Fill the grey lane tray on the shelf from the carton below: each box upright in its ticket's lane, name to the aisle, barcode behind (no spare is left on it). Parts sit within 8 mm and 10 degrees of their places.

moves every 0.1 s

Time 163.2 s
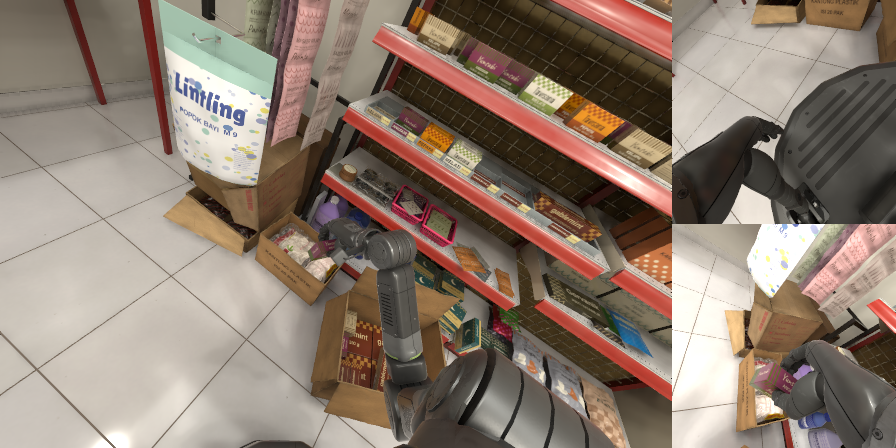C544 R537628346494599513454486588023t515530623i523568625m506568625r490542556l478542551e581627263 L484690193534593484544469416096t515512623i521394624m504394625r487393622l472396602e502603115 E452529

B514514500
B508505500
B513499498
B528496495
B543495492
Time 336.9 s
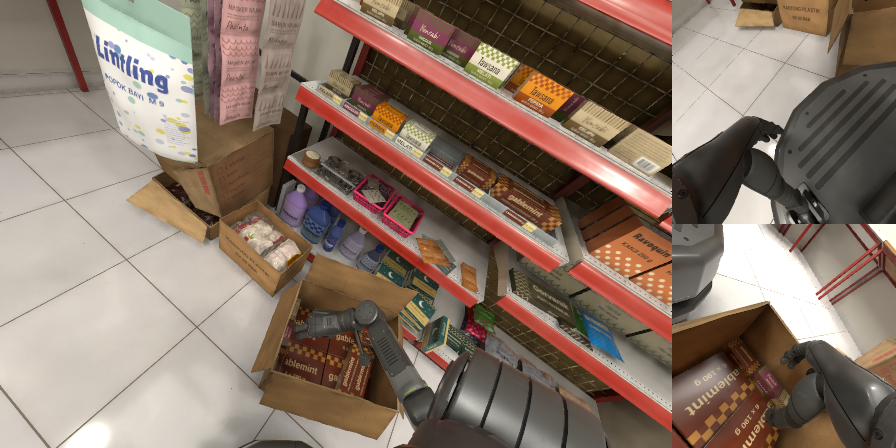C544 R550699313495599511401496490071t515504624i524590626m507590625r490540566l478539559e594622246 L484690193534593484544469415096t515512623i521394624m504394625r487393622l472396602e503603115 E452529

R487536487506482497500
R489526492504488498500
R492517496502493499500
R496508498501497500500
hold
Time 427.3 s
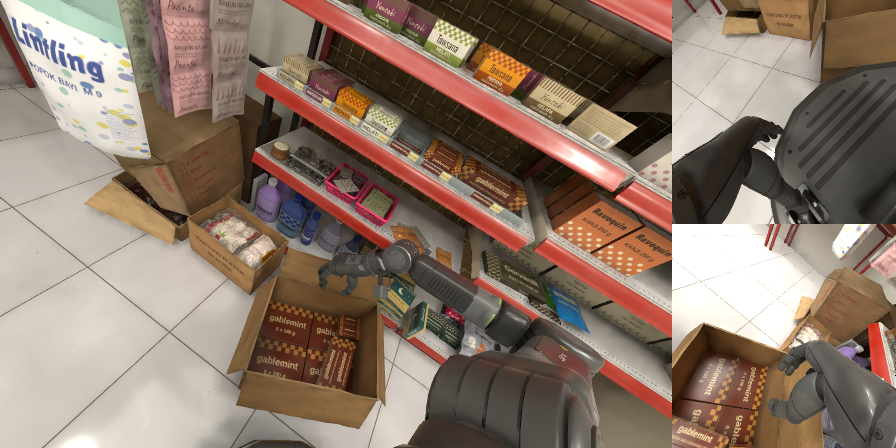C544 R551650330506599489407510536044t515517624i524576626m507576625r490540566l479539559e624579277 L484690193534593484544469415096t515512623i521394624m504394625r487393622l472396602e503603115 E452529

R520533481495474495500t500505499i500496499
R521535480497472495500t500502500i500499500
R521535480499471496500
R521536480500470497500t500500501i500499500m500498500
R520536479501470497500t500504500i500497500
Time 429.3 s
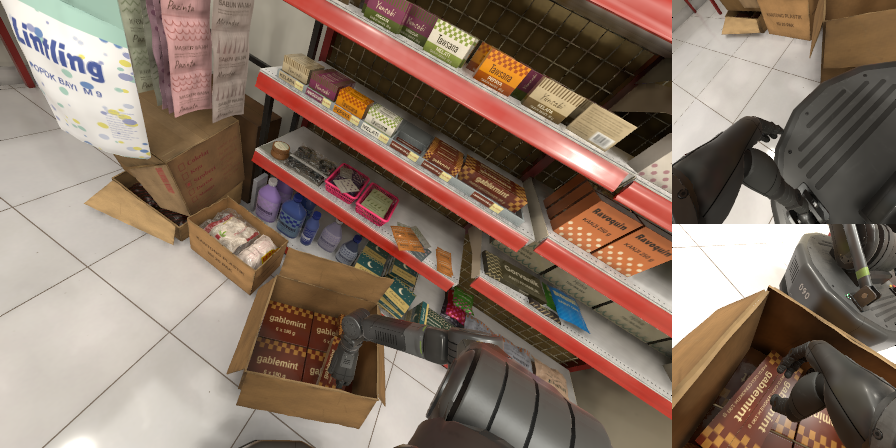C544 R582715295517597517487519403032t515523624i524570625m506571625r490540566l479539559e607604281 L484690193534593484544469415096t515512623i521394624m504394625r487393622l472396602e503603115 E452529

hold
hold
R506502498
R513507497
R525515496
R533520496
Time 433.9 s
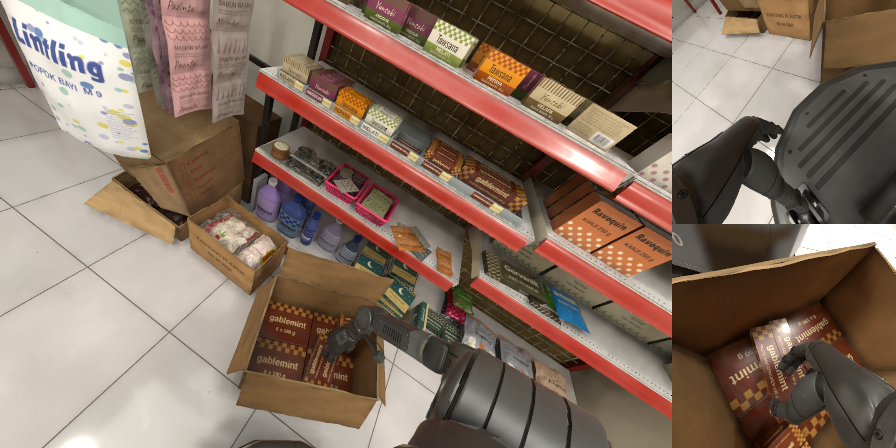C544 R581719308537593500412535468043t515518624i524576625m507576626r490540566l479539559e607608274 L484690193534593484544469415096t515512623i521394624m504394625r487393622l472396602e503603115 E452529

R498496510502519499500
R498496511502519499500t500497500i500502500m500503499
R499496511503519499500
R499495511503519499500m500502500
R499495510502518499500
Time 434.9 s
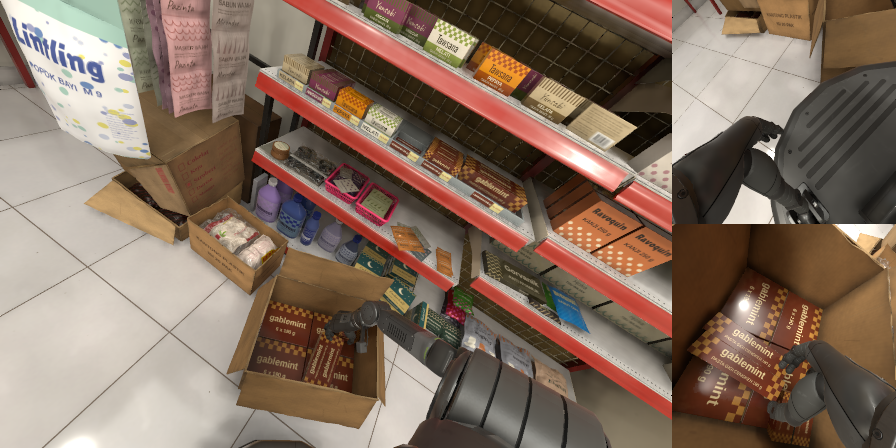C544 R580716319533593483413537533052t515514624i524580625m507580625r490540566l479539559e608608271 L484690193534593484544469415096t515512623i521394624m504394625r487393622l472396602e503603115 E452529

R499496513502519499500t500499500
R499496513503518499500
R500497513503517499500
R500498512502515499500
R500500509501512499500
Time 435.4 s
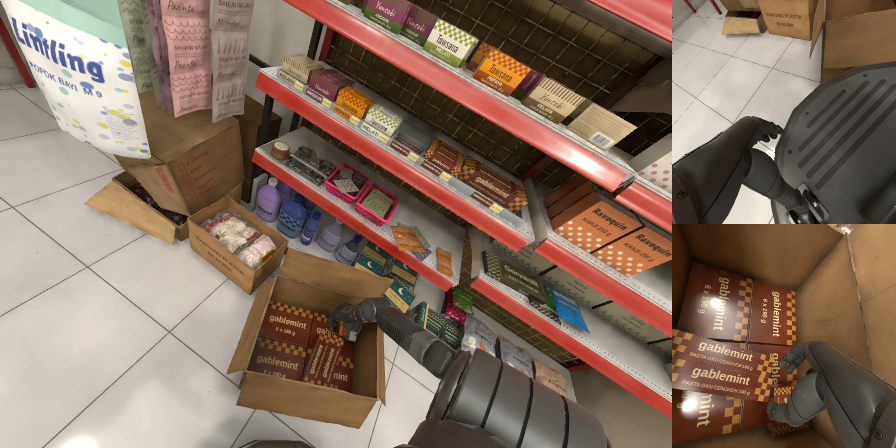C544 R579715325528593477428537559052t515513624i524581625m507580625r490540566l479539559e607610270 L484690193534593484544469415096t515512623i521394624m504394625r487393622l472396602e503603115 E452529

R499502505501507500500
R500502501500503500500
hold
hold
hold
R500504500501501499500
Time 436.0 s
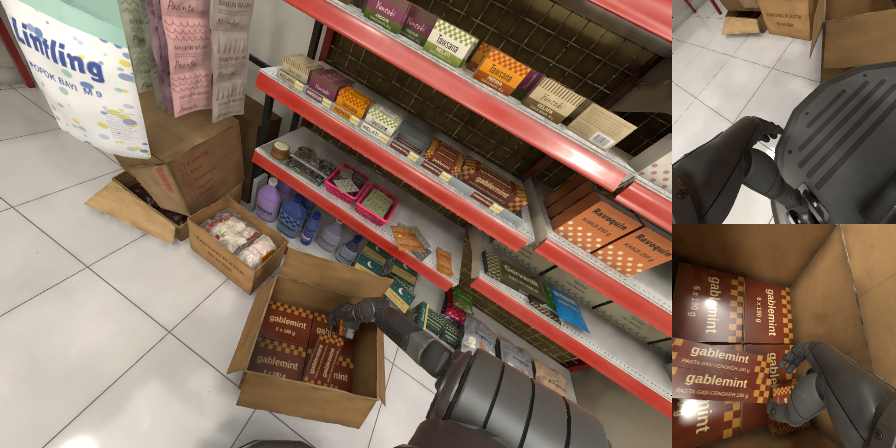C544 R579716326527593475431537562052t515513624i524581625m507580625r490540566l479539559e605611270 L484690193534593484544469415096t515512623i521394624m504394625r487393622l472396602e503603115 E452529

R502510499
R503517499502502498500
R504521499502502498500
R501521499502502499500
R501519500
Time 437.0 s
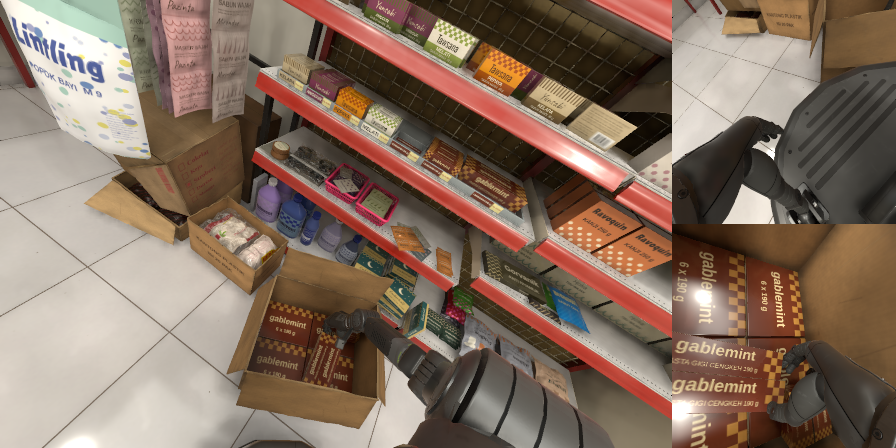C544 R580730323529593477434537566053t515513624i523581625m507580625r490540566l479539559e595619271 L484690193534593484544469415096t515512623i521394624m504394625r487393622l472396602e503603115 E452529

R495499488
R491499493
R486500497i501497500
R483500498i502495500
R483500498i502494501
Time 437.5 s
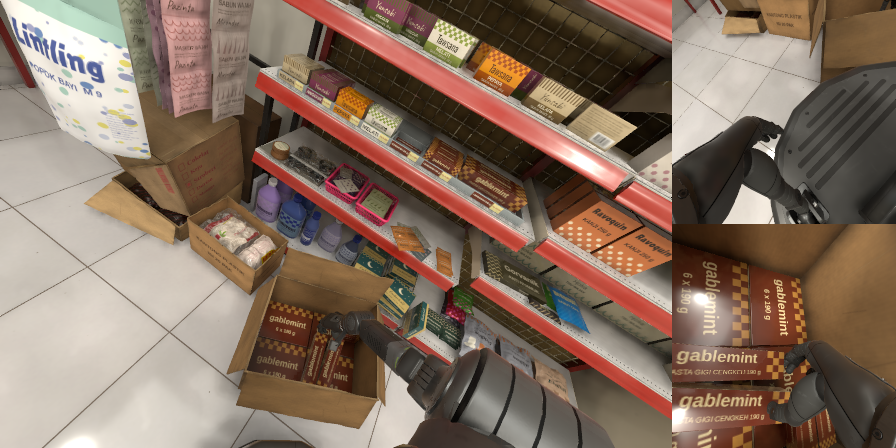C544 R574730323529593478434536566054t515513624i522584625m507580625r490540566l479539559e595619269 L484690193534593484544469415096t515512623i521394624m504394625r487393622l472396602e503603115 E452529

R483500497
R484500497i503493500
R484500497i503493500
R484500498i503492500
R484500498i502492500
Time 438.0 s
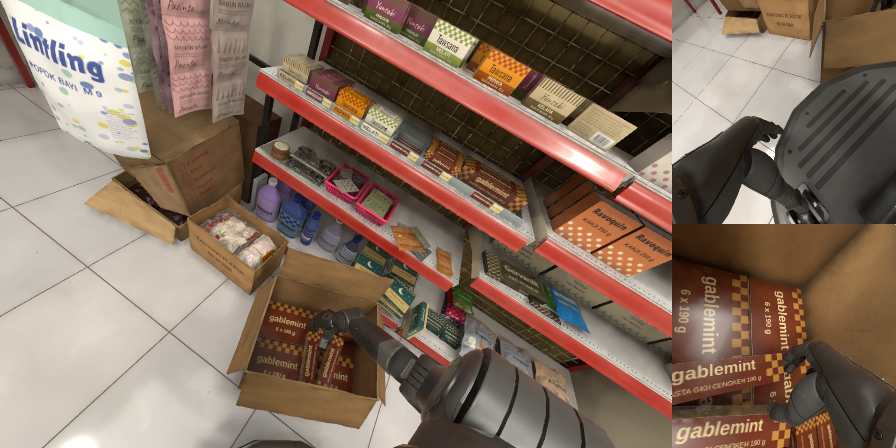C544 R567730324529593478434536566054t515513624i523583626m507580625r490540566l479539559e591621269 L484690193534593484544469415096t515512623i521394624m504394625r487393622l472396602e503603115 E452529

R484500497
R490500496i502492499
R496500496
R499500501i502491499
R499499506
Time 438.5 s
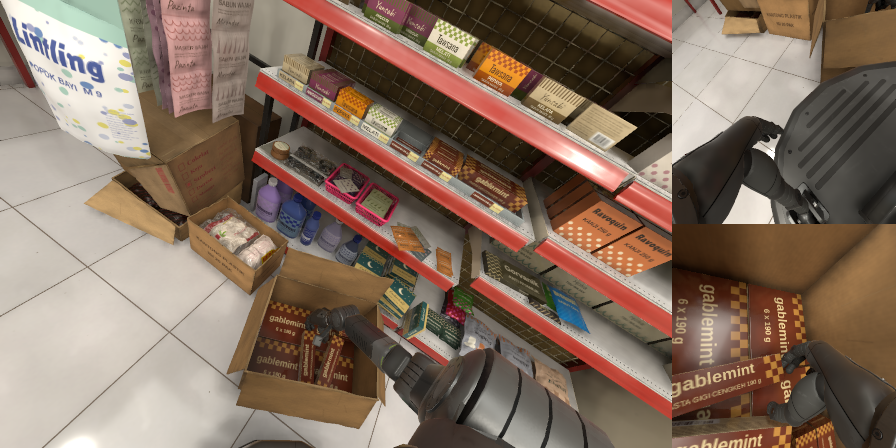C544 R563730325529593478434536566052t515513624i525580625m507580625r490540566l479539559e589622270 L484690193534593484544469415096t515512623i521394624m504394625r487393622l472396602e503603115 E452529

R500493505i501492499
R501486502
R501482500i500497500
R500482499500499500500t500498500i500501500m500502500
R499486498500496502500i499504500
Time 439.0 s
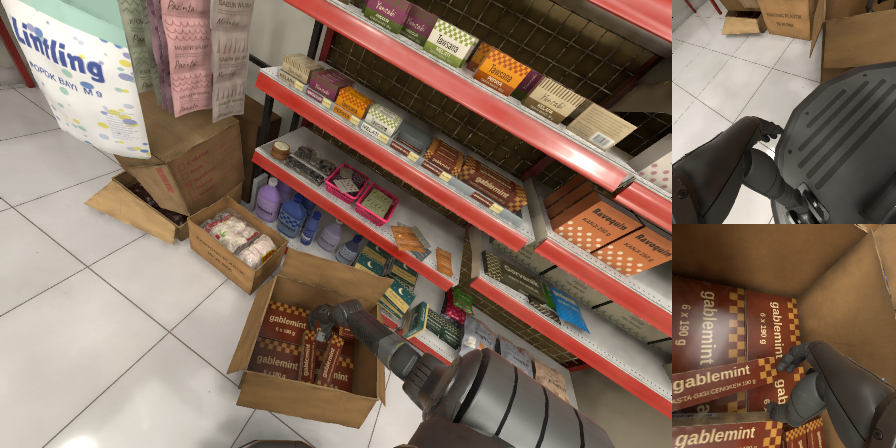C544 R563724326529593478433536565051t515512624i525575625m507581625r490540566l479539559e593620270 L484690193534593484544469415096t515512623i521394624m504394625r487393622l472396602e503603115 E452529

R499489497500493504500i499507500
R498492494499489507500
R497493490499486509500i499504501
R496494488499484510500
R496495487500483509500
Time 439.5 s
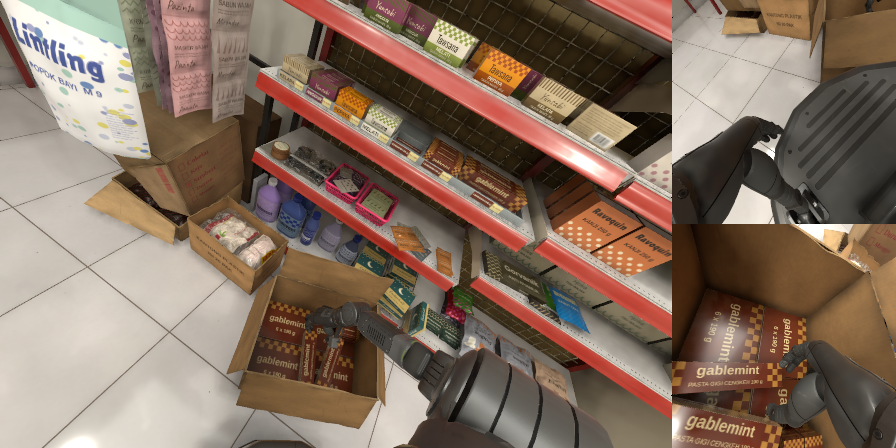C544 R561720322520596482416527547056t515511624i524582626m507582625r490540566l479539559e599616270 L484690193534593484544469415096t515512623i521394624m504394625r487393622l472396602e503603115 E452529

R496495487501484509500
R495494485502484510500
R495494484503484509500
R495495483505483509500
R495496481506483509500
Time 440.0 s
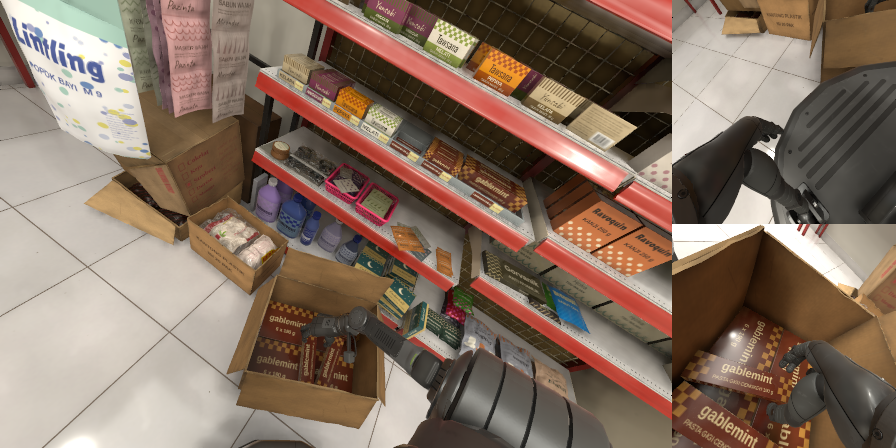C544 R558718314508599492403510521056t515511624i524582626m507582625r490540566l479539559e602615267 L484690193534593484544469415096t515512623i521394624m504394625r487393622l472396602e503603115 E452529

R495496481506484508500
R495498482505485507500
R495501484505486506500
R497503489503489505500
R498502494501493503500
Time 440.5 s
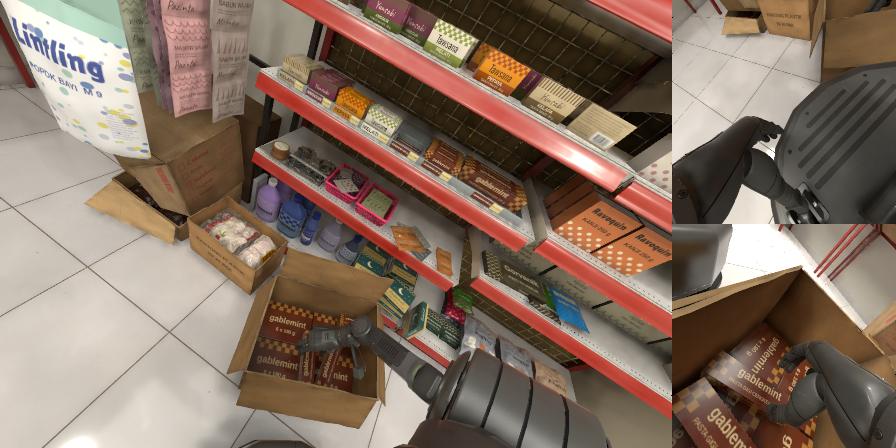C544 R556719307498600501400498498056t515511624i524582626m507582625r490540566l479539559e602616261 L484690193534593484544469415096t515512623i521394624m504394625r487393622l472396602e503603115 E452529

R499501499
R500500499500499500500
hold
hold
R501504498499501499500
R501511496498502498500
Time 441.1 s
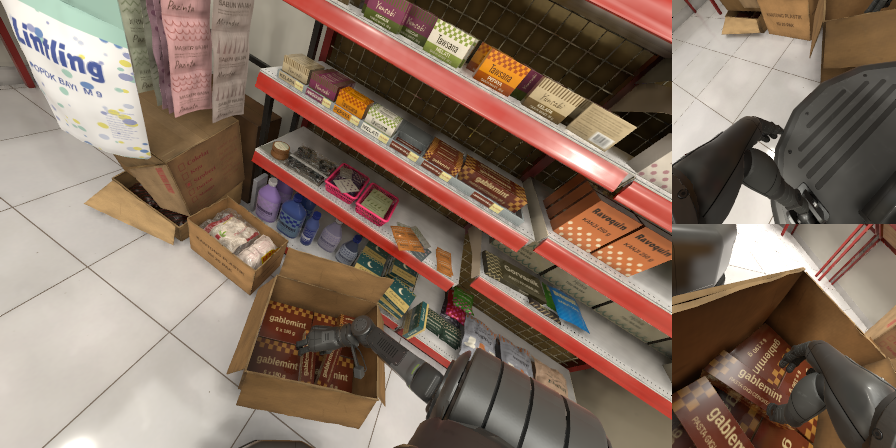C544 R556719306498600500400498497056t515511624i524582626m507582625r490540566l479539559e601617261 L484690193534593484544469415096t515512623i521394624m504394625r487393622l472396602e503603115 E452529

R502518493496503497500
R502521493495503497500
R502521495497502498500
R501519498499501499500
R500514499
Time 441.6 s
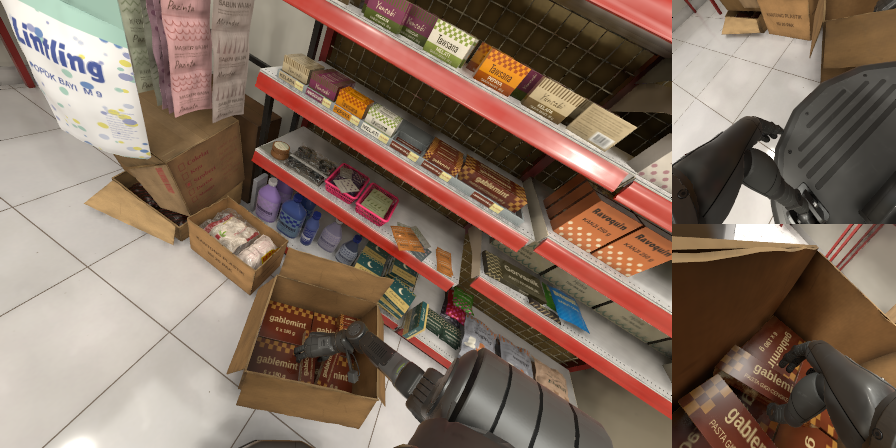C544 R557730304501600495400501501056t515511624i524582626m507582625r490540566l479539559e593622263 L484690193534593484544469415096t515512623i521394624m504394625r487393622l472396602e503603115 E452529

R499509500
R500505500
R500503500
hold
R500500500
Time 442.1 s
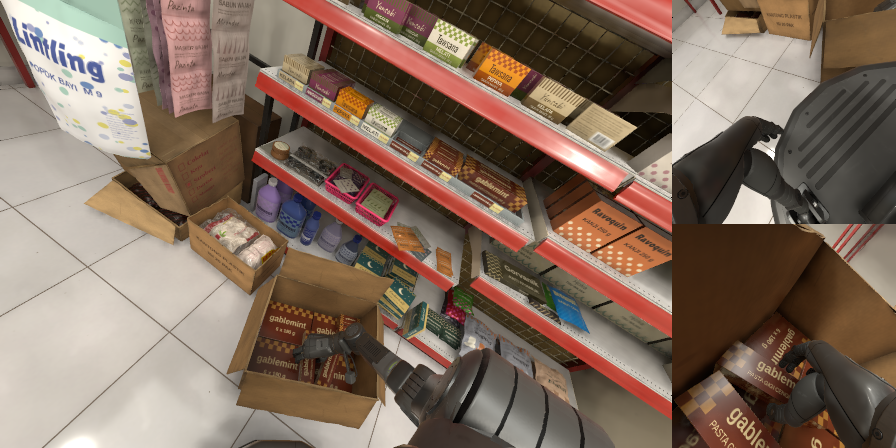C544 R557733304501600495400501501056t515511624i524582626m507582625r490540566l479539559e589623265 L484690193534593484544469415096t515512623i521394624m504394625r487393622l472396602e503603115 E452529

hold
Rt500503500m500499500
Rt500509500i500497500m500496500r500500499l500500499
Rt500505500i500496500m500495500r501500500l501500500
Ri500495500
Rt500508499i500496499m500497499r500500499
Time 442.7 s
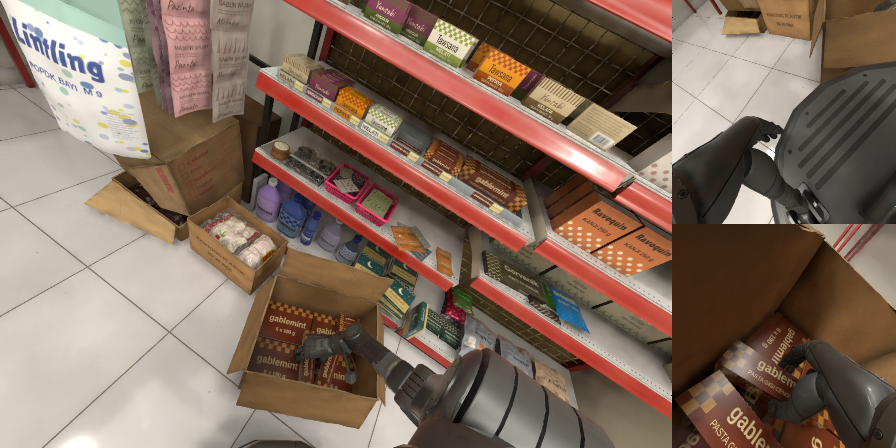C544 R557733304501600495400501501047t515516624i524579626m507578625r491540566l479539559e589624265 L484690193534593484544469415096t515512623i521394624m504394625r487393622l472396602e503603115 E452529

Rt501518497i499493499m499493498r500500497l500500498
Rt502528494i499489498m499489497
Rt503526493i499489498m499488497r500500497l501500497
R500499500t504533489i499483497m500484495r500500497l501501497
Rt504535487i499482496m500482494
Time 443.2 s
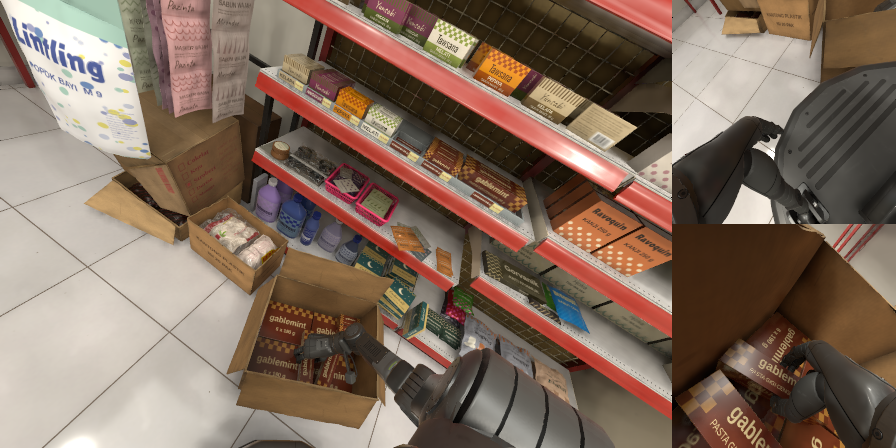C544 R557733304501600495400501501039t515522624i523576625m506576625r490540562l479539557e589624265 L484690193534593484544469415096t515512623i521394624m504394625r487393622l472396602e503603115 E452529

Rt504539484i498477494m499477492r500500497l500500498
Rt504540484i498476494r500500497l500500498
R500497501l500500498
R500494502
R500487503t504541483i498478494m500478493r499501498l500501498
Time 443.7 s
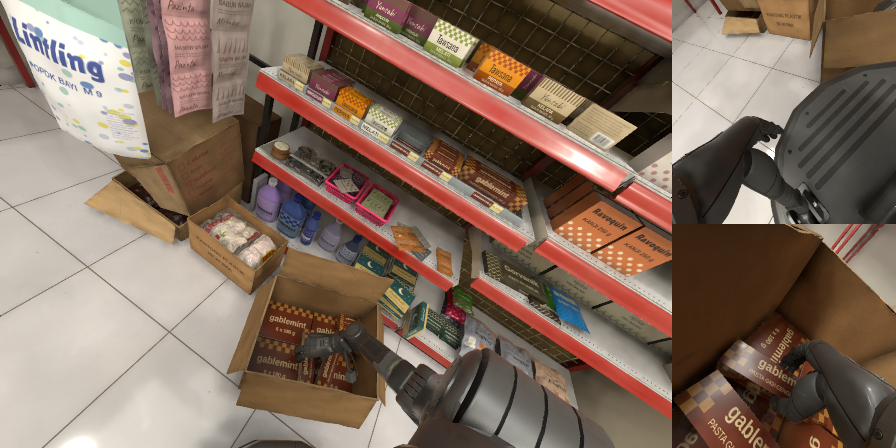C544 R557732304501600495400501501038t515522624i524575625m506575624r491540558l479540553e590623265 L484690193534593484544469415096t515512623i521394624m504394625r487393622l472396602e503603115 E452529

R500480502
R500475501
R501474500t504540484m499479493r500502499l500501499
R500477500
R500482500t504539485i498480495m499480493
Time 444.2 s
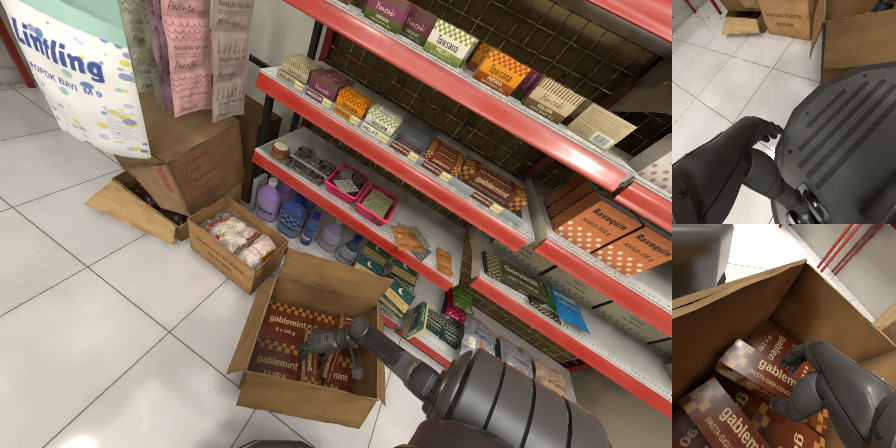C544 R557722305501600495400502501038t515522624i524575625m506575625r490542556l478541551e600617262 L484690193534593484544469415096t515512623i521394624m504394625r487393622l472396602e503603115 E452529

R499489499
Rt504538485r500501500
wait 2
R500498500
R500497500
R500493501501502500500
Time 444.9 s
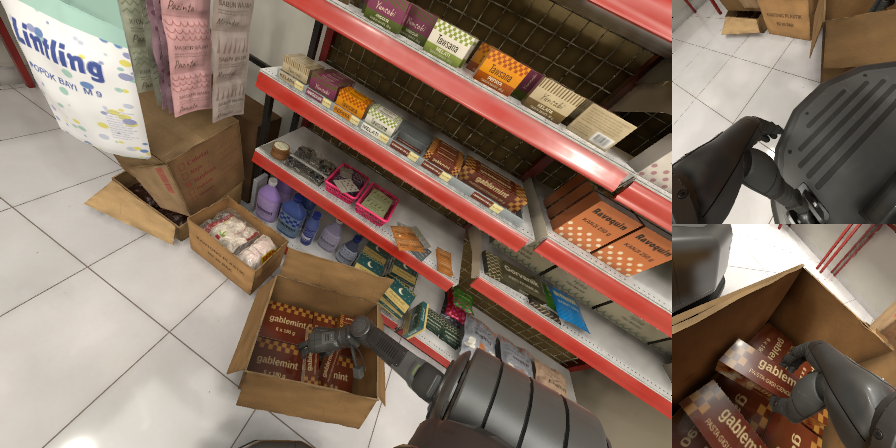C544 R557719304501600495400501501038t515522624i523575625m506575625r490543556l478542551e602616261 L484690193534593484544469415096t515512623i521394624m504394625r487393622l472396602e503603115 E452529

R501487502502505501500
R504473505504509501500
R507459509506512501500e530474486
R512447514507515501500
R516440518507517501500
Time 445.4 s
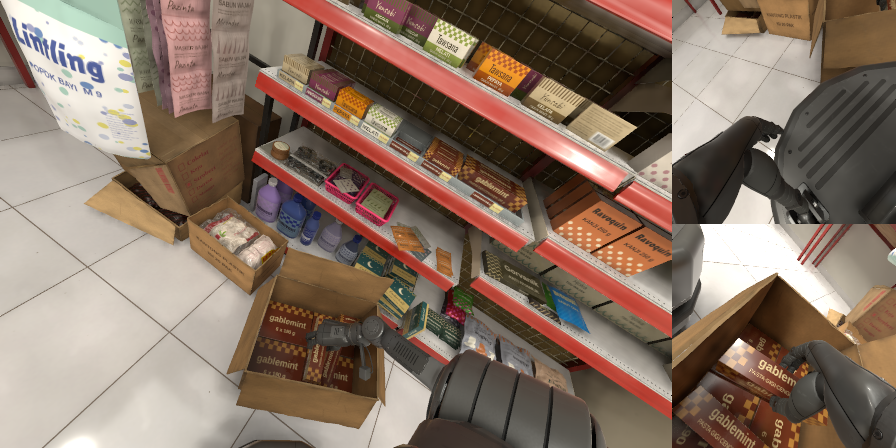C544 R560704309500600502402499518038t515522624i523575625m506575625r490543556l478542551e614606255 L484690193534593484544469415096t515512623i521394624m504394625r487393622l472396602e503603115 E452529

R520436520507519501500
R522436520507519502500t503537486
R525437519506520502500
R526437520505521502500
R528437519505522503500
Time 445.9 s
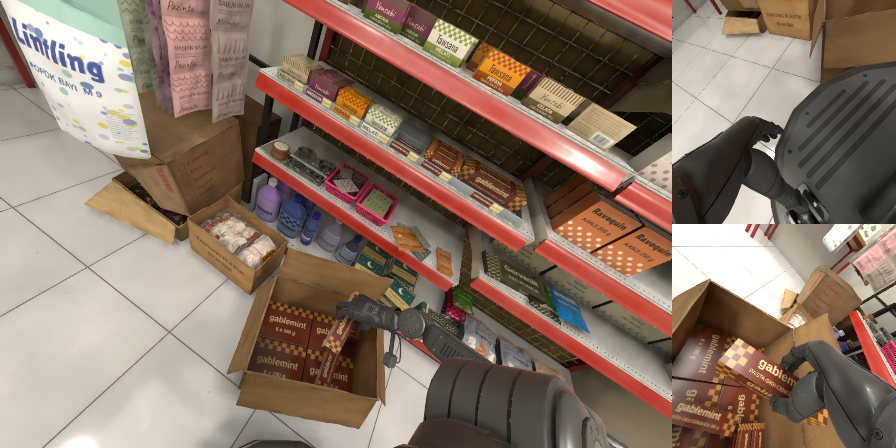C544 R572671319500599514414493550038t515522624i523575625m506575625r490543556l478542551e627585245 L484690193534593484544469415096t515512623i521394624m504394625r487393622l472396602e503603115 E452529

R529438518505523504500
R530439516504523504500
R530438516504523504500e497489469
R531438514504524505500e494494470
R531438513504525506500e493497474
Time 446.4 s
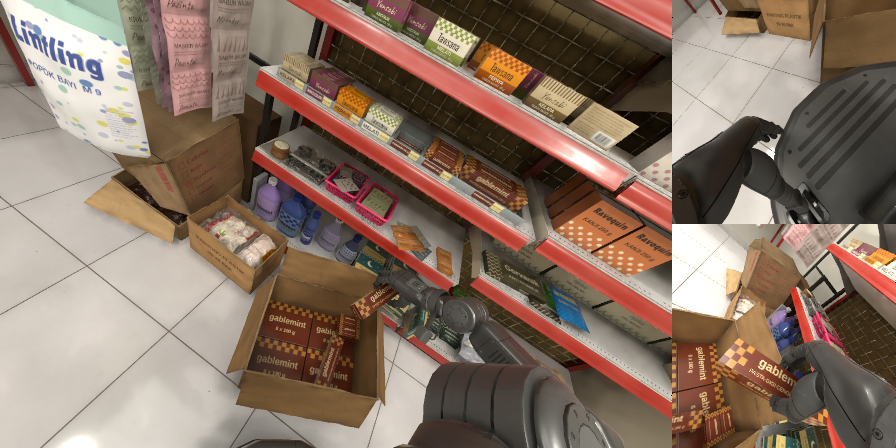C544 R588639328499598521442482580038t515522624i523575625m506575625r490543556l478542551e627576229 L484689192534593484544469415096t515512623i521394624m504394625r487393622l472396602e503603114 E452529

R531437512504525506500e493500479
R530438511504525506500e494502485
R529437511505525506500
R527436510506525506500
R526435510507525506500
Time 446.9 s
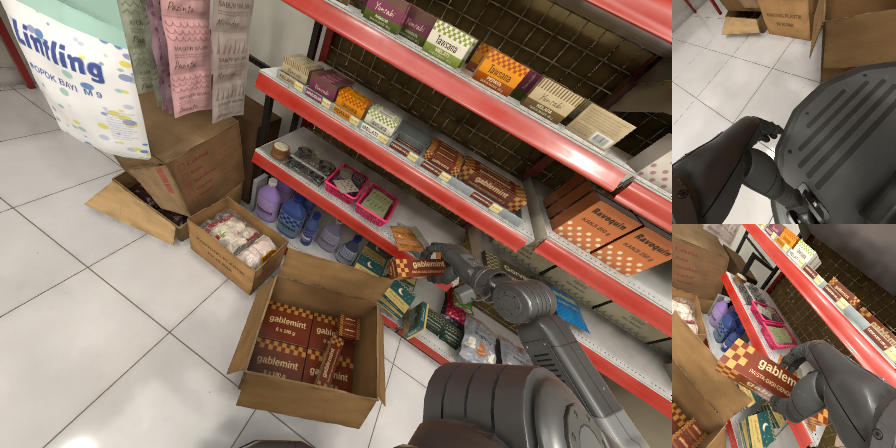C544 R603607335500596530485471594038t515522624i523575625m506575625r490543556l478542551e625576222 L484690193534593484544469415096t515512623i521394624m504394625r487393622l472396602e503603115 E452529

R524435510508524505500
R521434511509523504500
R519433512510522504500
R517435516510520503500
R516438521510518502500
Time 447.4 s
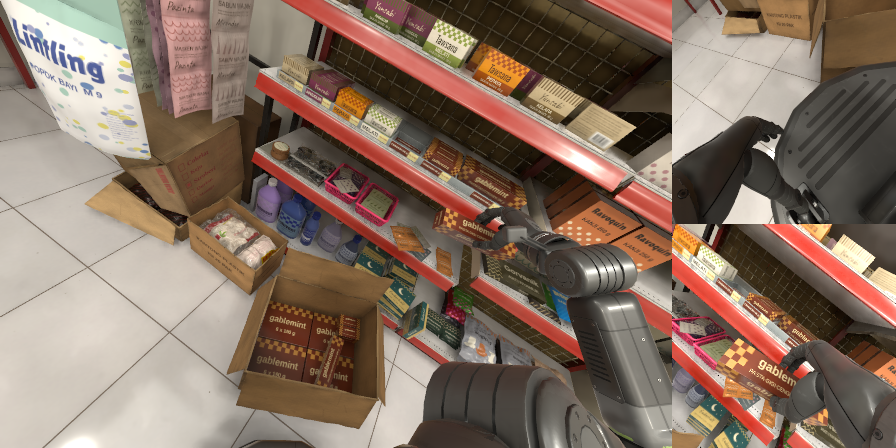C544 R614577340506591542522458588038t515522624i523575625m506575625r490543556l478542551e629574231 L484690193534593484544470415096t515512623i521394624m504394625r487393622l472396602e503603115 E452529

R513448525509515500500
R512460527507512500500
R509474522504508500500
R506485515502504500500
R503493507501502499500
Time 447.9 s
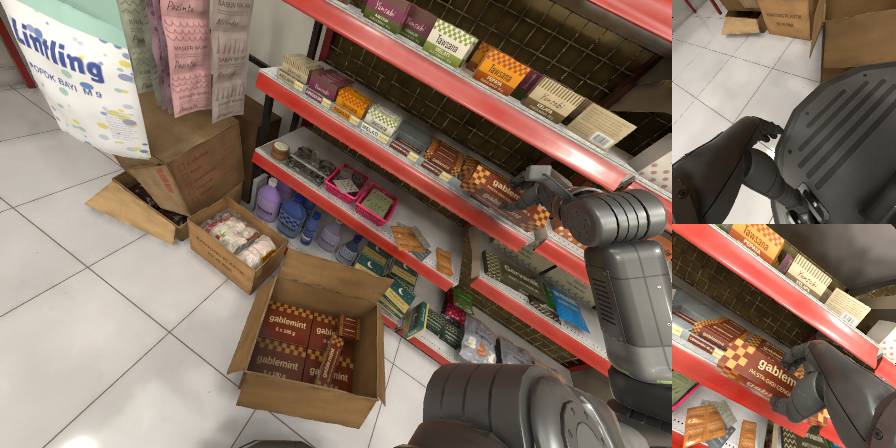C544 R621556352514586550541449576038t515522624i523575625m506575625r490543556l478542551e632567247 L484690193534593484544469415096t515512623i521394624m504394625r487393622l472396602e503603115 E452529

hold
R499499500
hold
hold
hold
R504499509500501500500
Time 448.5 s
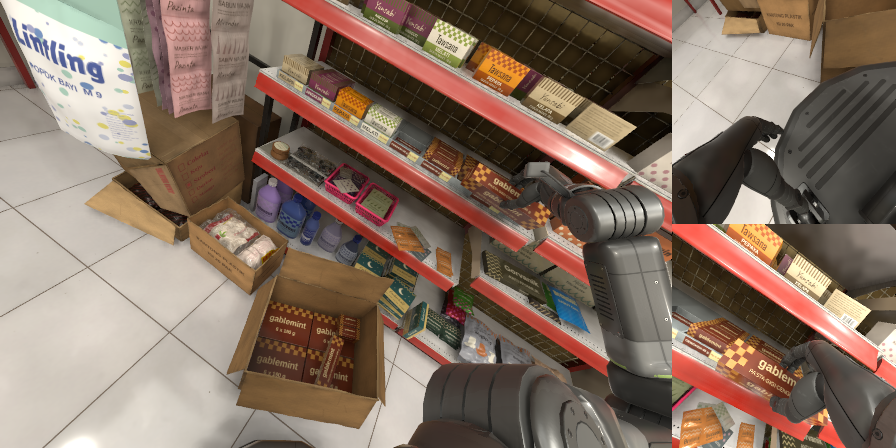C544 R622555354515585550541448575038t515522624i523575625m506575625r490543556l478542551e632567248 L484690193534593484544469415096t515512623i521394624m504394625r487393622l472396602e503603115 E452529

R508499518
R510500523e501493515
R511500522
R511500521
R511499521
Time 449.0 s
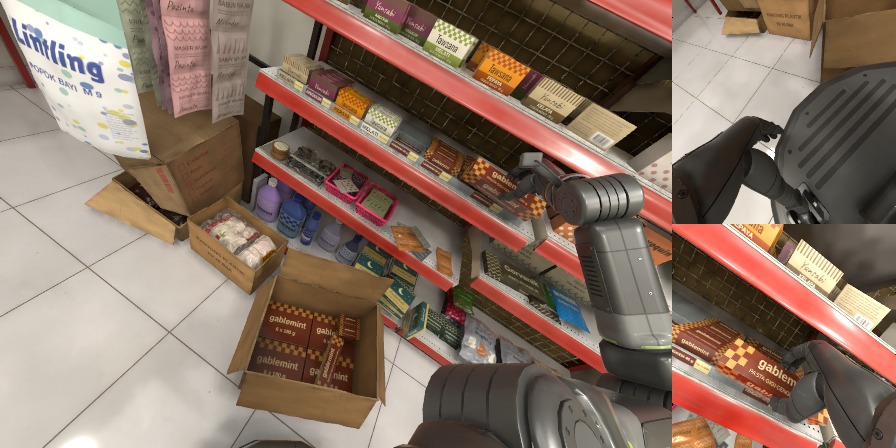C544 R627556364515585550542449575038t515522624i523575625m506575625r490543556l478542551e633564255 L484690193534593484544469415096t515512623i521394624m504394625r487393622l472396602e503603115 E452529

R509499519500501499500
R507500515500501500500
R505503510496500502500e498502514
R503505505493499504500e497505515
R503504501494500503500e498505509
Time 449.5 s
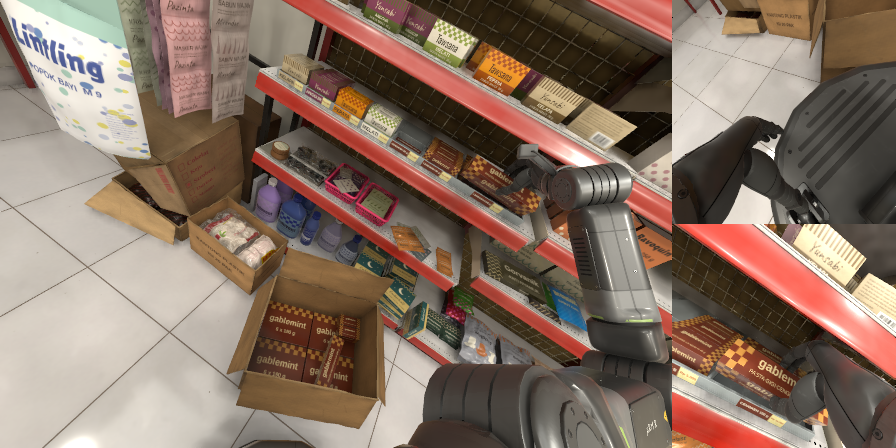C544 R631558371513588545543454578038t515522624i523575625m506575625r490543556l478542551e632564263 L484689193534593484544469415096t515512623i521394624m504394625r487393622l472396602e503603115 E452529

R504502498
R503503498499500499500
R502506501499500498500
R501505505497500498500
R502503508495500500500
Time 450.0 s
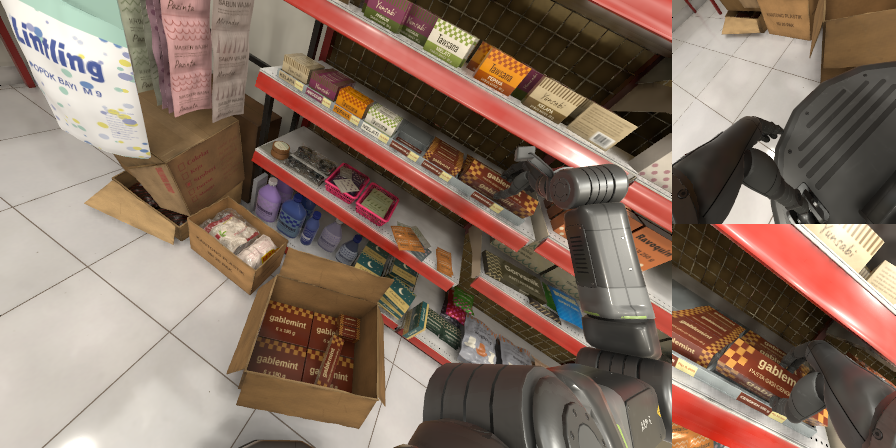C544 R633561372514590541543457580038t515521624i523575625m506574625r490543556l478542551e632565264 L484689193534593484544469415096t515512623i521394624m504394625r487393622l472396602e503603115 E452529

R502501510495500501500
R503501512496500500500
R504500514500500498500
R505500514504500497500
R506499513506500497500t502538486i498482496
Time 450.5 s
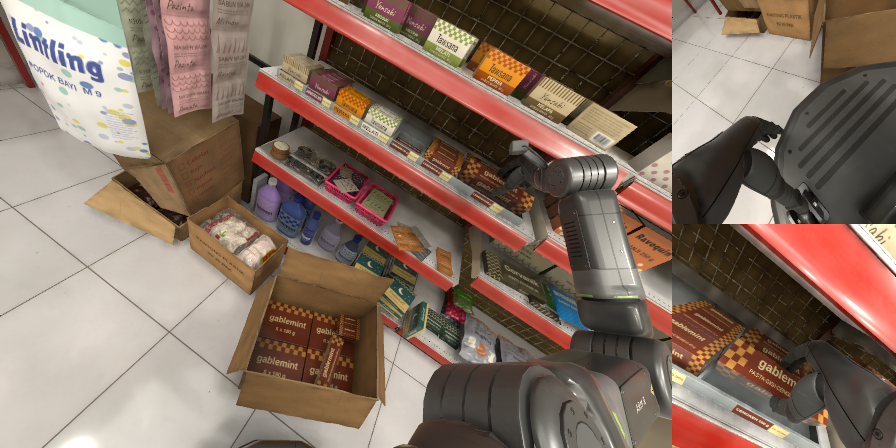C544 R635563378515591538543460581038t515521624i523574625m506574625r490543556l478542551e631563270 L484689193534593484544469415096t515512623i521394624m504394625r487393622l472396602e503603115 E452529

R505499511505500498500
R504499509503500498500
R502499506502500499500
R501498503
R500498501t504537486m500482493
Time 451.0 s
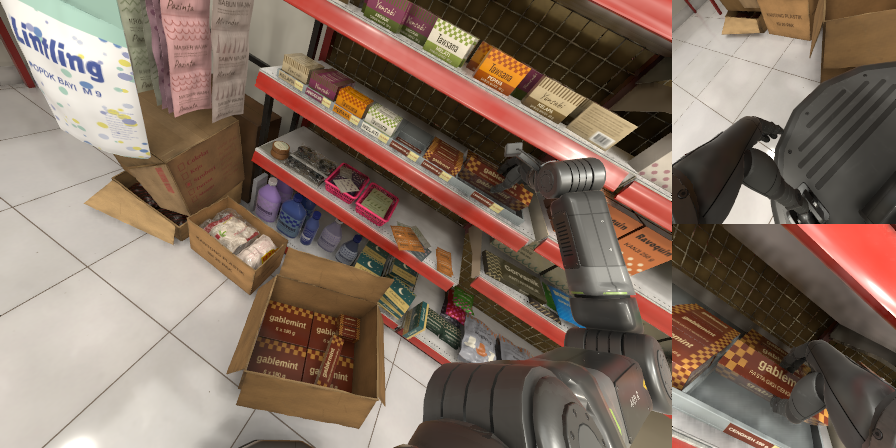C544 R637563382517589542542455579038t513521624i523574625m506574625r490543556l478542551e630563271 L484689193534593484544469415096t515512623i521394624m504394625r487393622l472396602e503603115 E452529

hold
hold
R498499497499500500500
R497500496t502529491i499487497m500486495
R498500496499500501500t501510498i500495499m500495499
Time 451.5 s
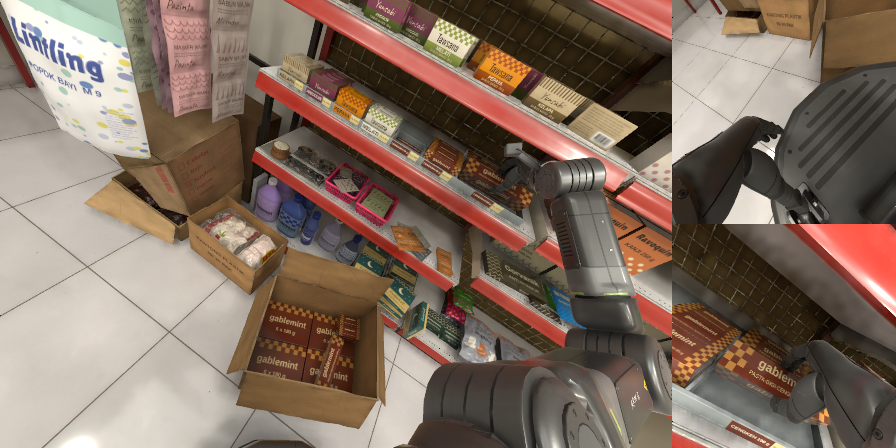C544 R637563381516590541542456579038t514521624i523574625m506574625r490543556l478542551e630563271 L484689193534593484544469415096t515512623i521394624m504394625r487393622l472396602e503603114 E452529

R499499498t500499500i500501500m499500500
Rt500499500i500501500m500501500
Rt500499500i500502500m500502500
Rt500499500i500502500m500502500
Rt500496500i500505500m500504500
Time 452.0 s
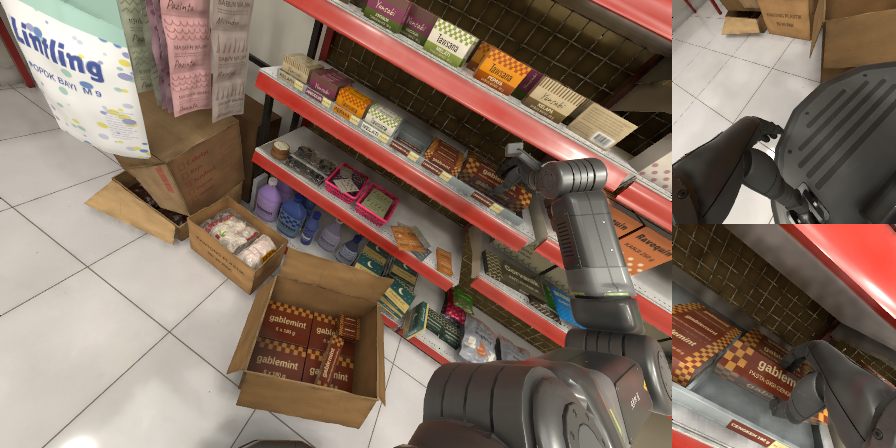C544 R637563381516590541542456579045t513518624i523577625m506578625r490543556l478542551e630563271 L484689193534593484544469415096t515512623i521394624m504394625r487393622l472396602e503603115 E452529

R499500499502500499500t501495500m500505500r500500503l501498503
R499500499503500498500i500504500r500499504l501498506
R499497499504500497500t501498500m500503500r500496505l500499504e501501495
R498493499504500497500t501498500i501503500m500503500r500498505l500499502
R499491498505500497500i501503500m500502500r499500504l500500502
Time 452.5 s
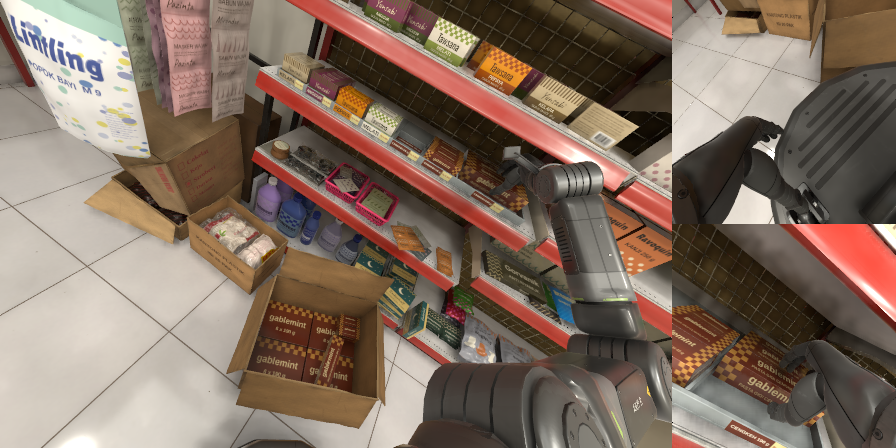C544 R637562381519587546541450577056t515513624i524583625m506584625r490540562l478539556e631564269 L484689192534593484544469415096t515512623i521394624m504394625r487393622l472396602e503603114 E452529

R499491498505500498500i500501500m500501500r500501504
R499494499i500498500m500498500r500500502l500500502
R498497499m500497500r500500502l500500502
R495496493r500499501
R491494484i500499500
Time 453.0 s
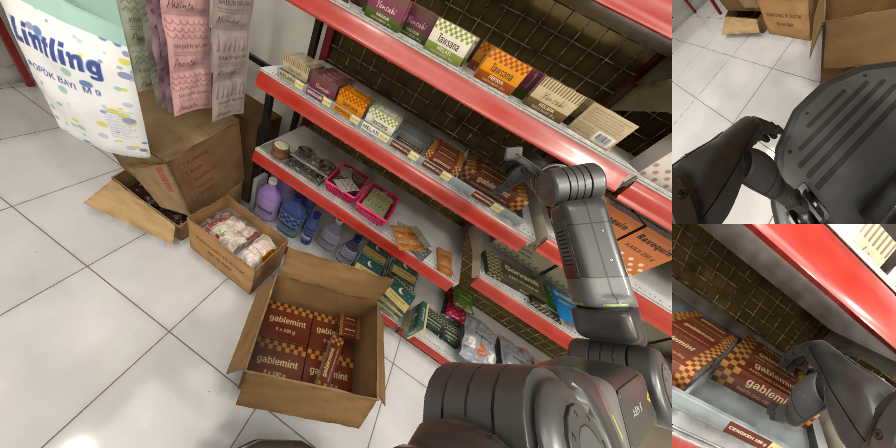C544 R636560379520585549540447575055t515512624i524582625m506582625r490540566l478539559e631565267 L484689192534593484544469415096t515512623i521394624m504394625r487393622l472396602e503603114 E452529

R485494473l501500501
R482497467e503504476
R484498472
R489499481t500501500
R494500491
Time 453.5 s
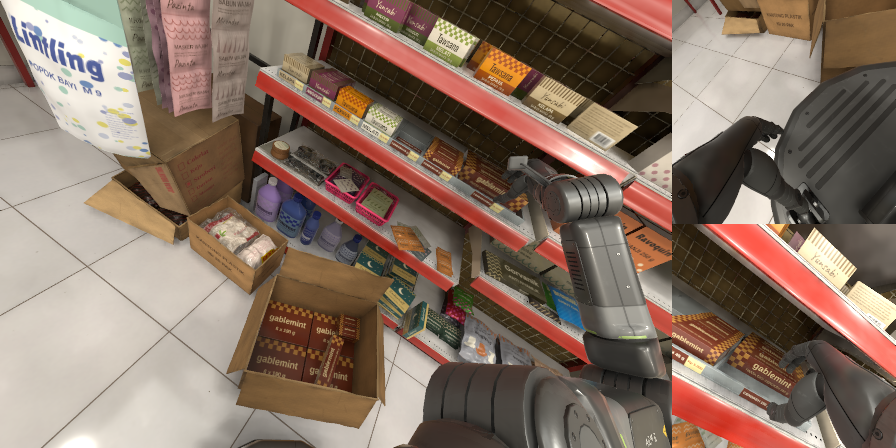C544 R629559366521584549540447575054t515512624i524581625m506581625r490540566l479539559e632567258 L484689193534593484544469415096t515512623i521394624m504394625r487393622l472396602e503603115 E452529

hold
hold
hold
R496499495499498500500
R493500488497495499500
R488505477495491499500
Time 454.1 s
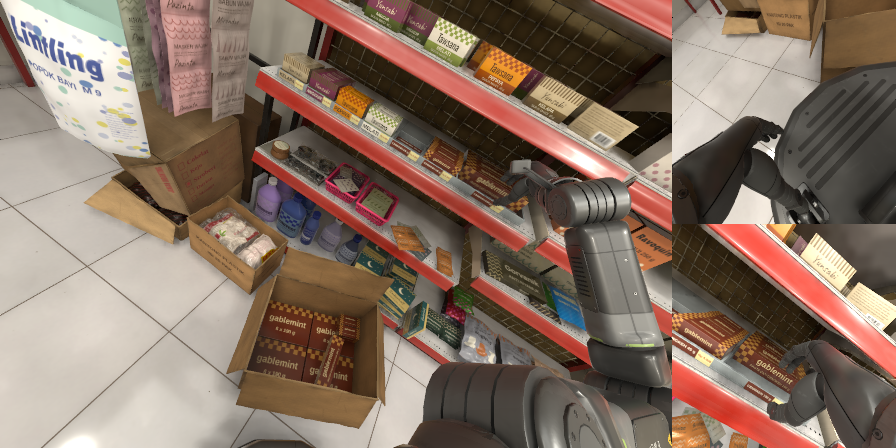C544 R627559363519586548536449578054t515513624i524581625m506581625r490540566l479539560e632567256 L484689193534593484544469415096t515512623i521394624m504394625r487393622l472396602e503603114 E452529

R484513468493488500500
R480525461491484502500
R479536458489482503500e494511454
R479546459489481504500e491511451
R480551463490481505500e488513456
